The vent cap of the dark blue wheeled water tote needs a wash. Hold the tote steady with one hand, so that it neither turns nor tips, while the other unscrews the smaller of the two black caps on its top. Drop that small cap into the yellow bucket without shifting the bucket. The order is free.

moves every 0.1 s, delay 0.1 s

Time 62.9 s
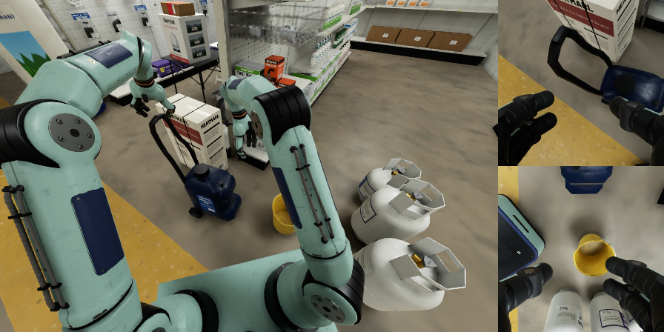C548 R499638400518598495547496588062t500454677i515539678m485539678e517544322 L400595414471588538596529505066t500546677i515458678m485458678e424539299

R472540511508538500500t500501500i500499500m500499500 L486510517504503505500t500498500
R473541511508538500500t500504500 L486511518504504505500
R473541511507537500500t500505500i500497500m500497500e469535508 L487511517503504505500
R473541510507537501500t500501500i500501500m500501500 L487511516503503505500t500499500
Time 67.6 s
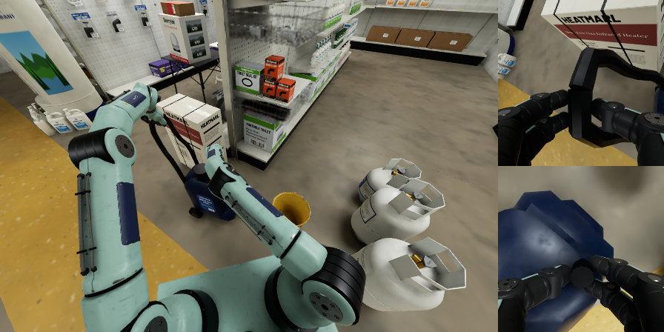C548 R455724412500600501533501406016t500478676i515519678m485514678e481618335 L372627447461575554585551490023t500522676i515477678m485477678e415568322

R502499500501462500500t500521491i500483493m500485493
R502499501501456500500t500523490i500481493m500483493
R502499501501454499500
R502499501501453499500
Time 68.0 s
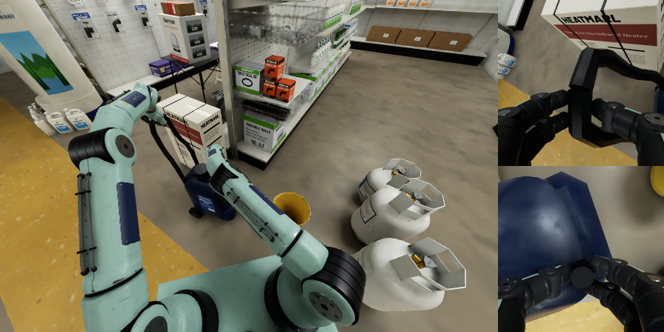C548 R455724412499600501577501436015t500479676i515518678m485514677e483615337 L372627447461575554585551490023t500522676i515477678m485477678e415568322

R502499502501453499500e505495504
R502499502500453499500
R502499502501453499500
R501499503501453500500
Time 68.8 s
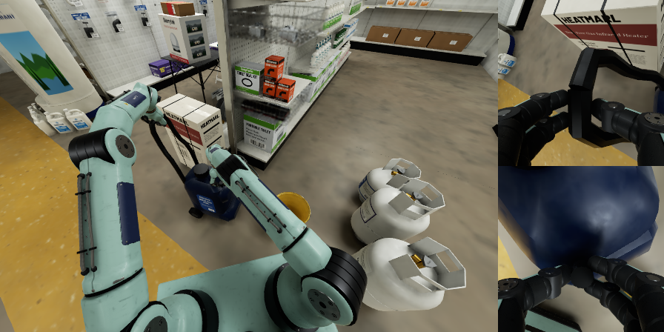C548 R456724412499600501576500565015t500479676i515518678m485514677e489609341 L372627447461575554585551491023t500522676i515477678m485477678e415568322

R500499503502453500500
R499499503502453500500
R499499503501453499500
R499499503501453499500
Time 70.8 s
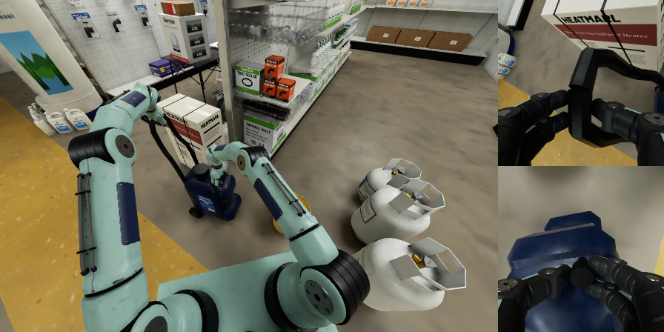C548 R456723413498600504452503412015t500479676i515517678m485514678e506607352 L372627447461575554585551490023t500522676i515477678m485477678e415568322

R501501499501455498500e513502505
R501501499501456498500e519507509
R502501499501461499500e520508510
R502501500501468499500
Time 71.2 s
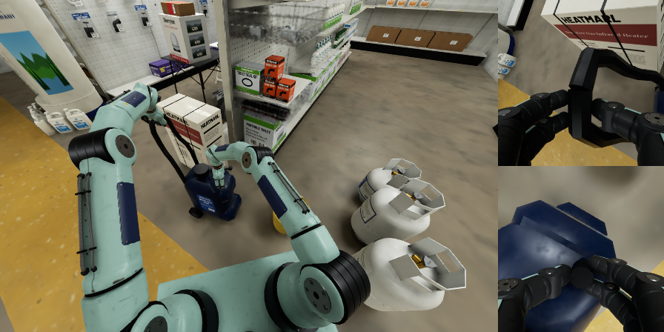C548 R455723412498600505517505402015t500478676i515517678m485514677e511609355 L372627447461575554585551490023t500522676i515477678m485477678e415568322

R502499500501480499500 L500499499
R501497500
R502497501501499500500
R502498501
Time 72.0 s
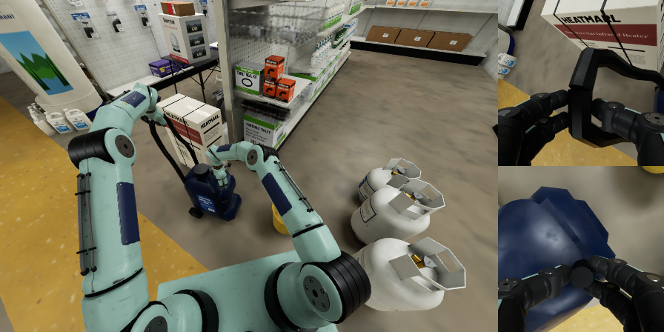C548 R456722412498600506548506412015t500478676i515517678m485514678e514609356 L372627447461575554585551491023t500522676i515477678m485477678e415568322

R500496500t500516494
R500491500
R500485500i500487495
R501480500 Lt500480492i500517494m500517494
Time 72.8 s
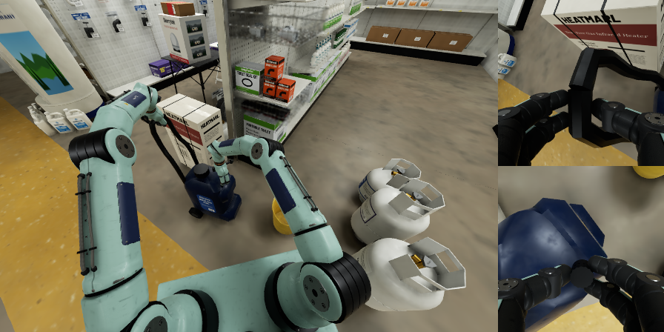C548 R462715412498600504547505412015t500478676i515518678m485514678e519601357 L372627447461575554585551491025t500523676i515477678m485476678e415568322

R556520496497503498500 L502496497t500500499i500499499m500499499
R556521495497503498500 L505491494t500501499i500499499m500499499
R556523495497502499500 L508483489t500506500i500495499m500496499
R556524495497502499500 L512477485t500510501i500491500m500492499
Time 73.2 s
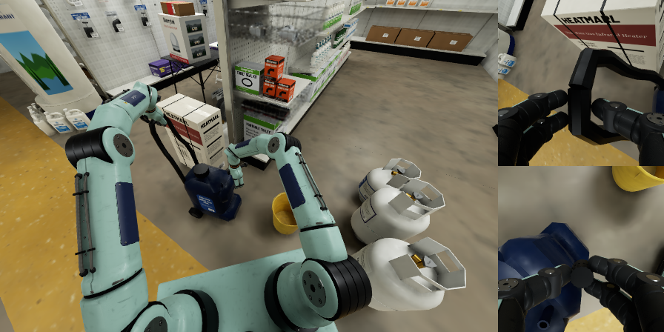C548 R485723410501600500543500410015t500478676i515518678m485514678e535599360 L373625446461575554585551491029t500525676i515475678m485473678e416565321

R554526494498502498500 L512474483t500512501i500489501m500489500e501475482
R553527494499503498500 L512473483t500512500i500489500m500489500
R553528494499503499500 L512473484t500512500i500489500m500489500
R553528494499502499500 L513473486t500512500i500488500m500489500
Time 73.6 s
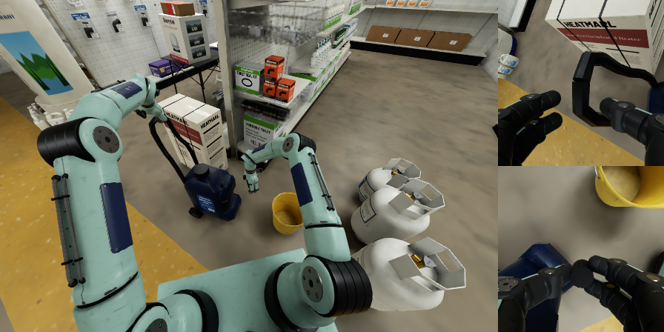C548 R509734408503600497540497408015t500478676i515518678m485514678e549602362 L378615439461574554585551491051t500537677i515464678m485463678e417555313

R552530494499502499500 L511475487t500512500i500489500m500489500
R550531494500502499500 L508479489t500508500i500492500
R550532494500502499500 L507484492
R549533493501503499500 L505487494
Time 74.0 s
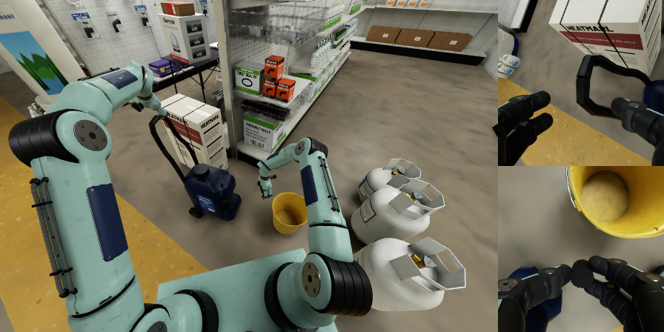C548 R531748405504600496537495407015t500478676i515518678m485514678e561609363 L383604433461575554585551491077t500551676i515452678m485451678e419547307

R549535493 L503492496
R548536492501502500500t500518493i500486494m500488495
R547537492502503500500t500517493m500489495
R545539492502503499500t500519492i500485494m500487495
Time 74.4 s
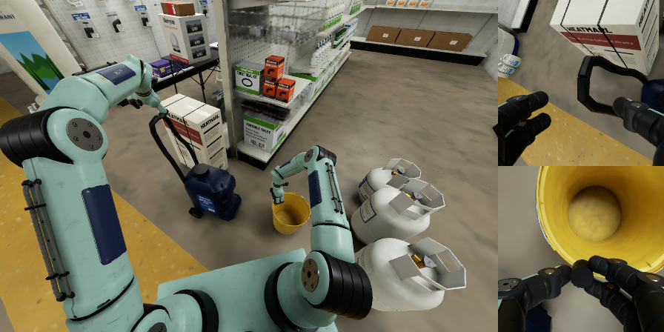C548 R552763402504600497534495406015t500478676i515518678m485514678e573619361 L384600431461575554585551491079t500552676i515450678m485450678e420545305

R540538492502502499500t500522491i500483493m500486494
R535536493502502500500t500523490i500482493m500484494
R529530494502502500500 L500500500
R522524495502501499500
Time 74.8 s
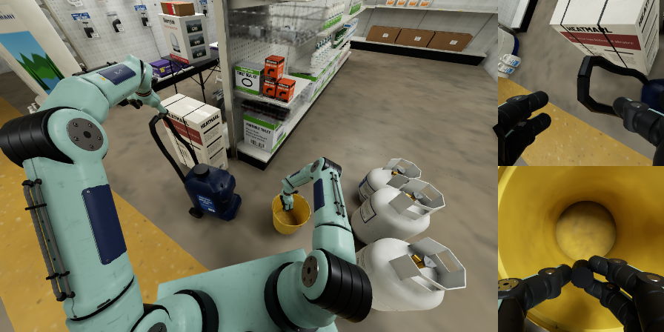C548 R570779398505600499530497405015t500479676i515518678m485514678e582633358 L384600431461575554585551491079t500552676i515450678m485450678e420545305

R513514497m500485494
R505505498501500500500t500520491i500484493m500487494
Rt500516494i500487495m500490496
hold
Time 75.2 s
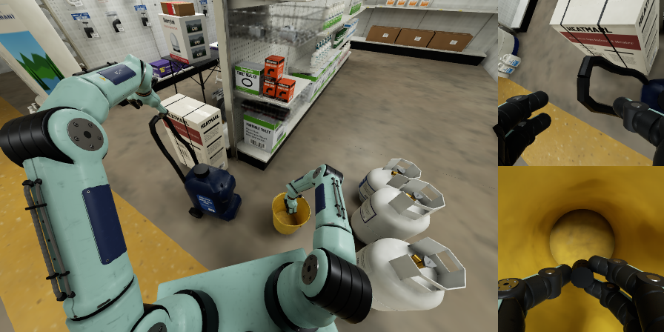C548 R577786397505600500529499404015t500479676i515518678m485514678e584639356 L384600431461575554585551491079t500552676i515450678m485450678e420545305

R499500501
hold
Rt500511496i500491497m500493498
Rt500503499i500498499m500498499
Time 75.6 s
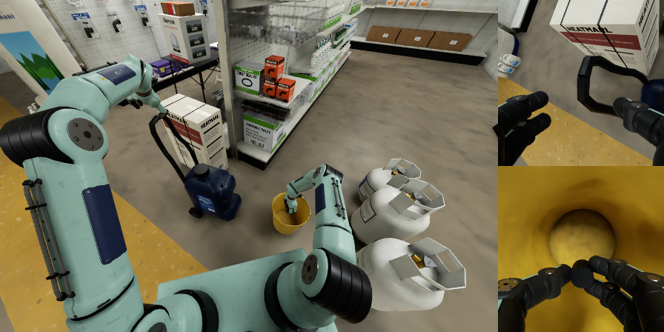C548 R576786397505600500529499404015t500478676i515518678m485514678e584639356 L384600431461575554585551491079t500552676i515450678m485450678e420546306

Rt500499500i500501500m500501500
hold
Rt500499500m500501500
Ri500501500
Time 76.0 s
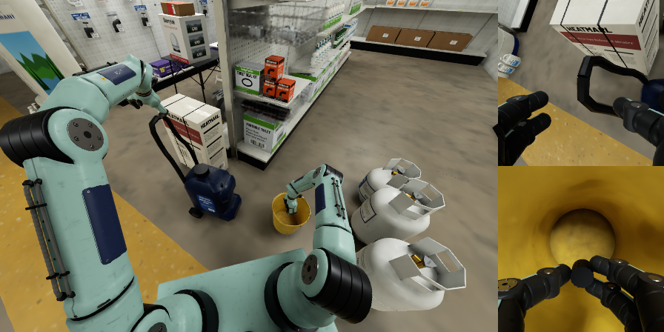C548 R576786397505600500529499404019t500477676i515520678m485516678e584639356 L384600431461575554585551491079t500552676i515450678m485450678e420546306

Rt500497500i500503500m500504500
Rt500494500i500507500m500509500
Rt500494500i500507500m500511500
Rt500497500i500504500m500507500
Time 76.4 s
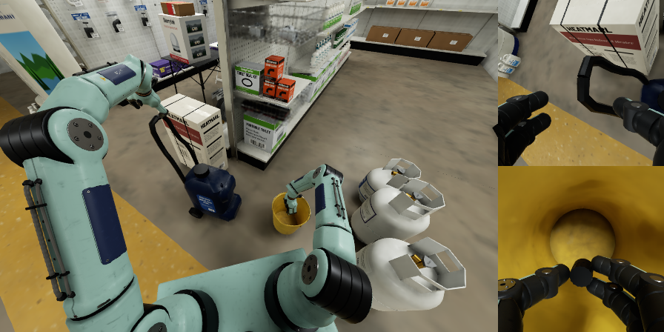C548 R576786397505600500529499404025t500474677i515522678m485519678e584639356 L384600431461575554585551491079t500552676i515450678m485450678e420546306

R500496500
R500483500t500497500i500503500m500504500
R500469500t500493500i500507500m500507500
R500456500t500490500i500510500m500510500
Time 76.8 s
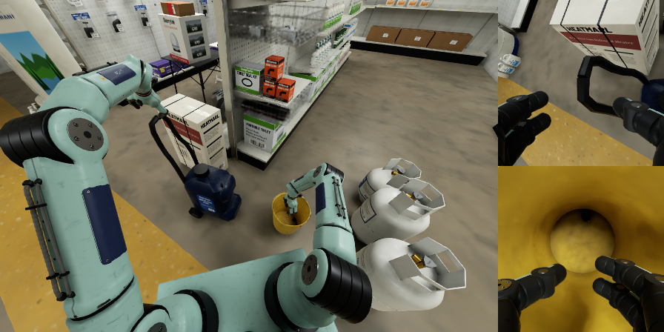C548 R576783397505600500529499404034t500470677i515527678m485527678e585635356 L384600431461575554585551491079t500552676i515450678m485450678e420545305

R500450500t500489500i500512500m500512500
R500446501t500489500i500512500m500512500
R500447500t500491500i500510500m500510500
R500449499t500495500
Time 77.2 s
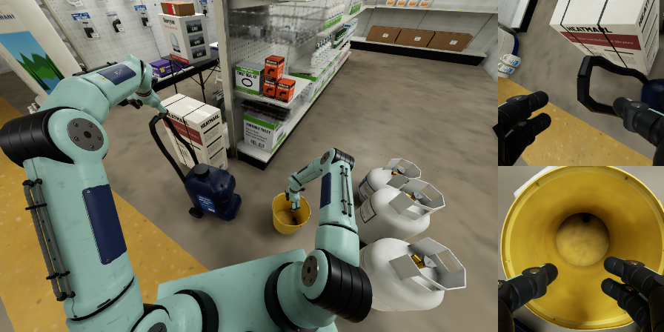C548 R576763397505600501529500404059t500458677i515539678m485539678e587614357 L384600431461575554585551491079t500552676i515450678m485450678e420546306

R500453499
R500461500
R500472500
R500486500
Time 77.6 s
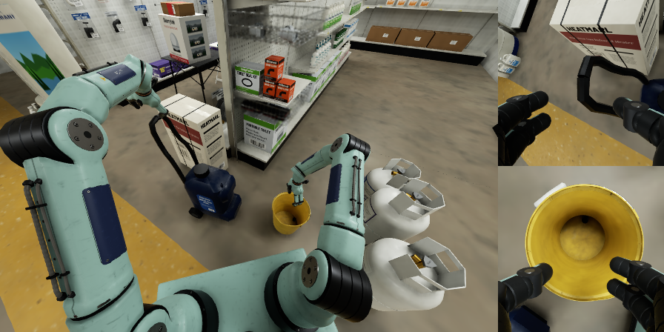C548 R576742397505600501529500404070t500453677i515545678m485545678e589596354 L384600431461575554585551491079t500552676i515450678m485450678e420546306

hold
R500500500
hold
hold
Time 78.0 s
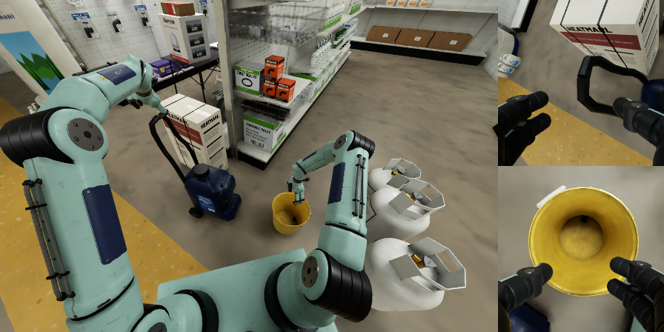C548 R576739397505600500529499404070t500453677i515545678m485545678e589594353 L384600431461575554585551491079t500552676i515450678m485450678e420545305

hold
hold
hold
hold
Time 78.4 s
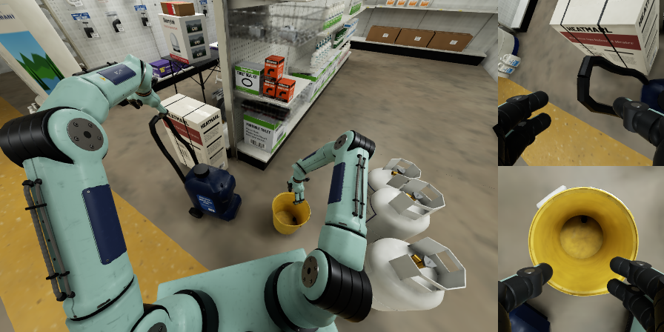C548 R576739397505600500529499404070t500453677i515545678m485545678e589594353 L384600431461575554585551491079t500552676i515450678m485450678e420545306

hold
hold
hold
hold
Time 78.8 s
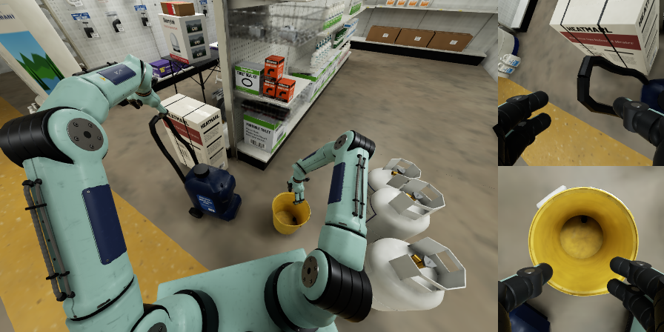C548 R576739397505600500529499404070t500453677i515545678m485545678e589594353 L384600431461575554585551491079t500552676i515450678m485450678e420545306

done
